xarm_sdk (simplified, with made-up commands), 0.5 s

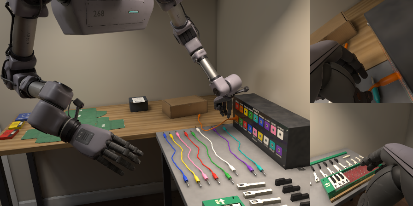R 257 -130 252, 10 66 -75, 97 8 21, 96, tips 15 -12 123, 26 105 124, 5 106 125, -16 106 122, -40 102 103. L -11 659 90, 4 8 -100, 91 -40 0, 23, tips 15 -28 124, 22 -66 125, 5 -66 125, -11 -40 66, -27 -37 60. Base. Camera 850 -471 596, -76 58 -29, 62 78 -6
right.set_servo_cartesian([257.1, -130.3, 252.1, 164.5, -39.1, 104.9])
right.set_gripper_position(850)
right.move_thumb(15.0, -12.1, 123.1)
right.move_index(25.9, 105.5, 124.4)
right.move_middle(5.0, 106.4, 125.3)
right.move_ring(-16.1, 106.2, 121.7)
right.move_little(-39.7, 102.0, 103.2)
left.set_servo_cartesian([-11.2, 659.2, 90.5, -180.0, -5.2, 66.1])
left.set_gripper_position(203)
left.move_thumb(15.2, -27.9, 124.1)
left.move_index(22.2, -66.0, 124.9)
left.move_middle(5.0, -65.5, 125.2)
left.move_ring(-11.3, -39.9, 66.2)
left.move_little(-27.0, -37.2, 59.6)
base.move(0.0, 0.0, 0.0)

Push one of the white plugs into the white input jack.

right.set_servo_cartesian([257.1, -130.5, 252.1, 164.5, -39.1, 104.9])
right.move_thumb(15.0, -12.0, 123.1)
right.move_index(25.9, 105.4, 124.4)
right.move_ring(-16.1, 106.2, 121.8)
left.set_servo_cartesian([41.6, 554.9, 103.3, -179.8, -5.2, 40.1])
left.move_thumb(15.2, -27.2, 124.6)
left.move_index(22.2, -66.5, 124.5)
left.move_middle(5.0, -65.9, 124.8)
left.move_ring(-11.5, -40.0, 65.5)
left.move_little(-27.3, -37.5, 58.9)
